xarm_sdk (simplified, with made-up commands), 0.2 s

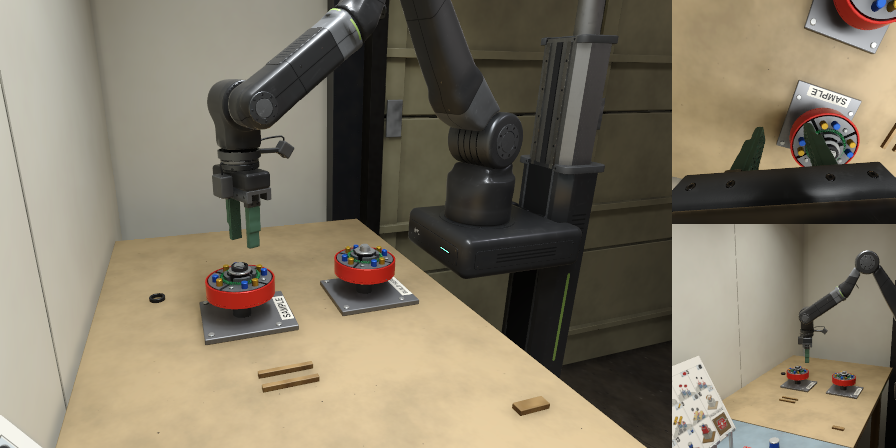R 599 97 118, -1 0 -100, -40 92 1, 48. Base. Camera 691 882 395, -30 -90 -31, -95 31 1
arm.set_servo_cartesian([599.1, 96.7, 117.9, 179.7, -0.2, -156.4])
arm.set_gripper_position(368)
base.move(0.0, 0.0, 0.0)

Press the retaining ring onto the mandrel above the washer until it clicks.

arm.set_servo_cartesian([650.4, 84.2, 111.1, 180.2, 0.3, -157.4])
base.move(0.0, -0.1, 0.0)
